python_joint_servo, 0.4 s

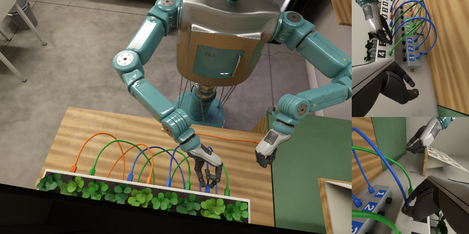R joints 94 23 -81 74 81 -31 -52, 692 -13 293, 76 10 -64, -1 99 14, 2, tips 16 34 124, 16 60 125, 7 43 70. L joints 96 49 -85 111 50 -63 10, 584 201 249, 44 37 -82, -65 76 -1, 1, tips 16 -35 123, 16 -57 124, 6 -44 73. Torso joints 305. Base. Camera 807 -122 975, -44 -3 -90, -14 99 3
right.servo_j([1.632, 0.399, -1.417, 1.285, 1.409, -0.546, -0.914])
right.gripper.move(0.002)
right.move_thumb(0.016, 0.034, 0.124)
right.move_index(0.016, 0.060, 0.125)
right.move_middle(0.007, 0.043, 0.070)
left.servo_j([1.672, 0.855, -1.491, 1.943, 0.871, -1.104, 0.166])
left.gripper.move(0.001)
left.move_thumb(0.016, -0.035, 0.123)
left.move_index(0.016, -0.057, 0.124)
left.move_middle(0.006, -0.044, 0.073)
torso.move(0.305)
base.move(0.000, 0.000, 0.000)

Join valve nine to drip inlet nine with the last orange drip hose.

right.servo_j([1.655, 0.451, -1.420, 1.410, 1.320, -0.574, -0.777])
right.gripper.move(0.008)
right.move_thumb(0.015, 0.030, 0.124)
right.move_index(0.015, 0.063, 0.126)
right.move_middle(0.006, 0.044, 0.074)
left.gripper.move(0.007)
left.move_thumb(0.015, -0.031, 0.125)
left.move_index(0.015, -0.062, 0.125)
left.move_middle(0.006, -0.044, 0.074)
